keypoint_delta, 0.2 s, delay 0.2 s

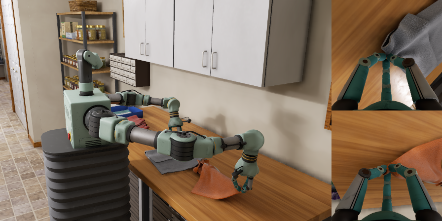R 324 670 1154, -5 99 16, -26 -17 95, 4, tips 0 -6 146, 9 7 146, -10 7 146. L 81 725 1830, 14 92 -37, 32 -40 -86, 2, tips 0 9 148, 9 -5 148, -6 -5 146. Base. Camera 765, 0 28 96, 100 -1 0

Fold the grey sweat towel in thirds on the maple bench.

R515505515508503476501503500t500521486i474483479m525485481 L492497529519491485499508517t500475484i471516477m523516480 B500500500
